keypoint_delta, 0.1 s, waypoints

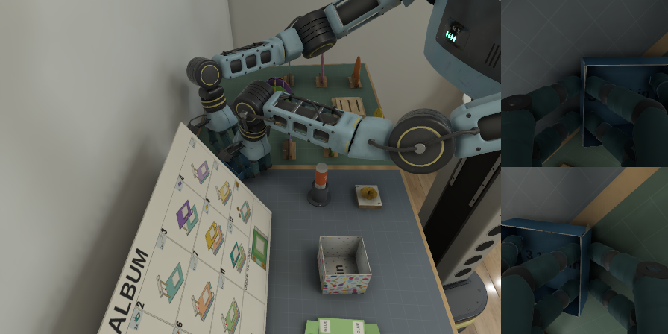R -100 578 635, 17 97 -19, -65 25 72, 3, tips 19 -9 131, 19 10 131, -19 11 131, -19 -10 131. L -48 580 575, -12 98 15, -64 -19 75, 0, tips 19 7 131, 19 -9 131, -19 -10 131, -19 6 131. Base. Camera 600, -6 71 70, 100 8 0

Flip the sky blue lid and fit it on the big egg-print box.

R500500500497501503503499497t500505500i500500499m500497501r500504500 L500501500489497513512503487t500513500i500488500m500488500r500514500 B500500500
